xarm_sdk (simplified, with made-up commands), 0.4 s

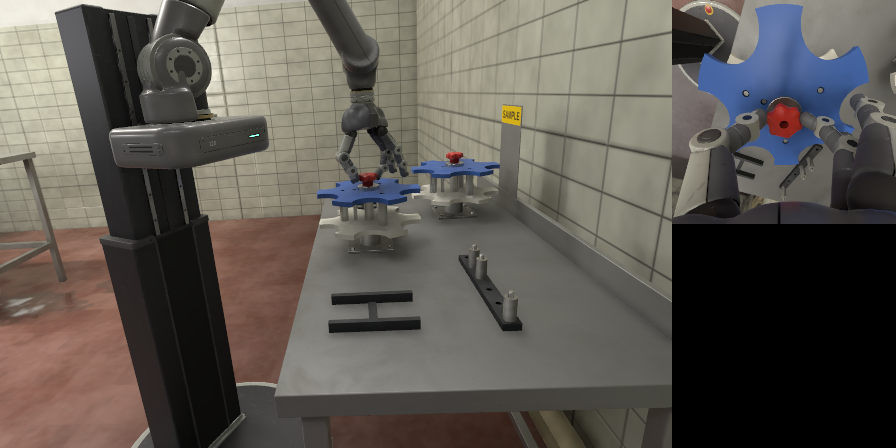R 317 335 198, 0 1 -100, 63 78 1, 42, tips 0 -33 175, 30 94 176, 0 32 177, -30 94 176. Base. Camera 775 -623 401, -48 82 -30, 87 48 -7
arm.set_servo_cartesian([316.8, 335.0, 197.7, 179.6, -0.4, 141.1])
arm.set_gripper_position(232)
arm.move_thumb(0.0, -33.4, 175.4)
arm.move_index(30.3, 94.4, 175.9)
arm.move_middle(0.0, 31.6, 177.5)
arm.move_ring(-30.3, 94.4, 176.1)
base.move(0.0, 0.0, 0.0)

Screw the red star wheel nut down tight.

arm.set_servo_cartesian([319.1, 336.2, 197.7, 179.9, -0.3, 125.8])
arm.set_gripper_position(145)
arm.move_thumb(0.0, -13.0, 169.3)
arm.move_index(30.3, 94.5, 175.8)
arm.move_middle(0.0, 1.5, 166.5)
arm.move_ring(-30.3, 94.3, 176.2)
